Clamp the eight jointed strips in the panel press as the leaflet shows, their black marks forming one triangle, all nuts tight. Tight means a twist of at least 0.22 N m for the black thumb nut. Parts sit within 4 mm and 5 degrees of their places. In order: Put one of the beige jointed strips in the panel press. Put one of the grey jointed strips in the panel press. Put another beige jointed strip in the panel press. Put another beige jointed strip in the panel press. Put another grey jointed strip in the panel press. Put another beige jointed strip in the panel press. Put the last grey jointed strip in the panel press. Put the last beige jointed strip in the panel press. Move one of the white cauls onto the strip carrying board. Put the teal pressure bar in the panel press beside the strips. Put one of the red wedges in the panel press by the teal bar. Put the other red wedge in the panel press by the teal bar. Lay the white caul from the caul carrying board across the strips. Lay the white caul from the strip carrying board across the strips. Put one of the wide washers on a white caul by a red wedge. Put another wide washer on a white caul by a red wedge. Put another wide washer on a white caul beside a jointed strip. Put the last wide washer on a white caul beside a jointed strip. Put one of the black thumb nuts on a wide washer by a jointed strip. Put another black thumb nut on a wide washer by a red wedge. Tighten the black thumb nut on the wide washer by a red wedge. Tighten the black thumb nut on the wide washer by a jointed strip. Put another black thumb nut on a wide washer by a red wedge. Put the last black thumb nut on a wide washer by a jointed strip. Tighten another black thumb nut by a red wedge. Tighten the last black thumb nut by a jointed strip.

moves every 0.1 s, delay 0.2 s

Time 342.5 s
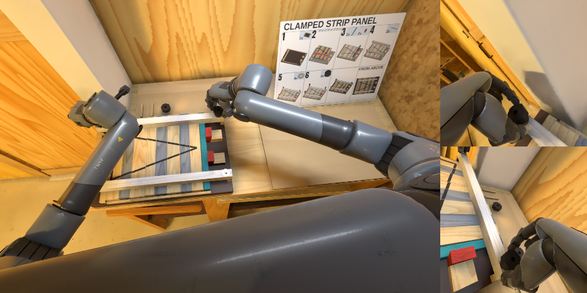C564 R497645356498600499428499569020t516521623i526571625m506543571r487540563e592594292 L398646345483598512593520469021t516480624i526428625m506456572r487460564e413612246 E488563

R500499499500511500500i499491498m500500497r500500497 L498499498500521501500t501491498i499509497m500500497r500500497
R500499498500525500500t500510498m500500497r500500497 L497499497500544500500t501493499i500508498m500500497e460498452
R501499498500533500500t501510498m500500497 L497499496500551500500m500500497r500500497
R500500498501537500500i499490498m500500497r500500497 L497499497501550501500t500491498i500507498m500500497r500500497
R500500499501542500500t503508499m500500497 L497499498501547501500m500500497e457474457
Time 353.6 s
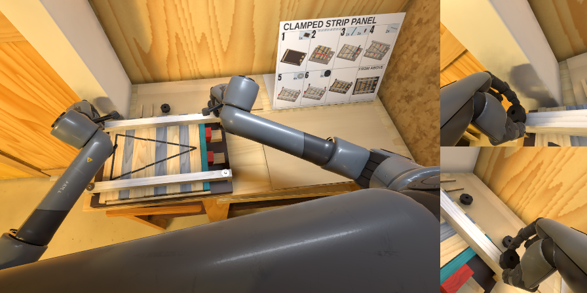C564 R498646356498600500477500597015t516525623i526569625m506544569r487541561e582605285 L398646345493598520553521418016t516476623i526431625m506456569r487460561e397604226 E488563

R498499498501551498500 L497499502501531499500
R498498498501532498500i499489497m500500497 L496499501501518499500t502490498m500500497
R498498499500512499500m500501498r500501499 Lr500499499
L498499501500501500500
hold
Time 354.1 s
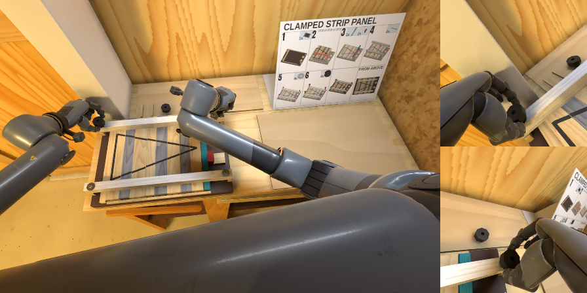C564 R498645355500600502557499582015t516525623i526570625m506544566r487541557e557614283 L398647346507598521498521402016t516476623i526431625m506456566r487459558e379581227 E488563

hold
R499499499500500500500t502506499i499492498 Lt500492498i499507498m500499499
R499499499500497500500t501502500i500497500 L499499501500498500500t500497500i500502500m500499500
R500499501500478500500t500499500i500501500e526497502 L500500501500487500500t500501500i500499500m500500501
R500499502500457500500t500499500i500501500 L501500500500474500500t500501500m500501501
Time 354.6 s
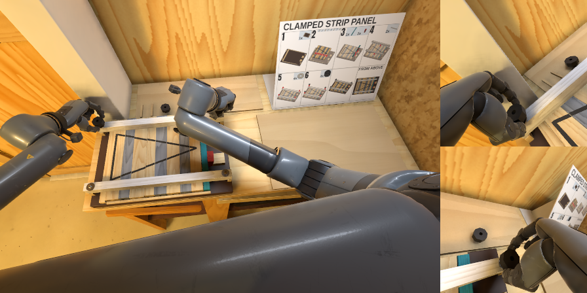C564 R498645355500600502561499579016t516525623i526570625m506545564r486542557e555613283 L398647345508598520496521402016t517476623i526431625m506456564r487458557e378580227 E488563

R502499501499447501500t500498500i500502500 L502499499500464500500t500501500i500497500m500501500
R503500501499447501500t500498500i500502500e555480503 L503498499501458501500t500502500i500497500
R502500502500450501500t500497500i500502500 L503499499500455501500t500503500i500497500e547544515
R500500502500453501500m500500501r500500501 L502500500500453501500i500498500
R499500502499457501500t500498500m500499505r500499505 L501500501500450501500e546527541
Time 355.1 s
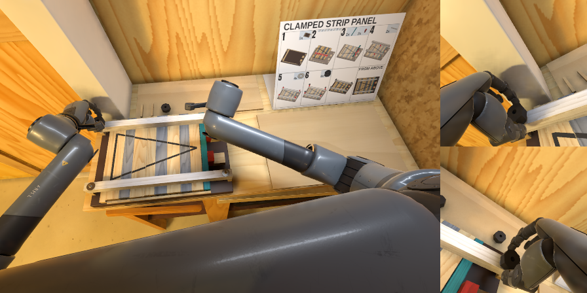C564 R498645356499600501493499600020t516522623i526572625m506545564r486542557e577608285 L398646345497598521542520412020t517479624i526428625m506456564r487458557e394601225 E488563

R499500502499461501500t501503501i500496500m500499511r500498510 L502500502500448500500t500496500i500503500m500500511r500502510
R500500502500465501500t500505500i499494499 L503500503499447500500t500494500i499506500
R501499502500471501500i499494500 L505500503499449500500
R501499501499482501500t500504499i499496499m500500501r500500501 L505499502499466501500t501498499i500502499e525494541
R500499500499494501500t501506499i499492498m500500498r500500498 L502499500499490501500t501496499i500505499m500500499r500500499
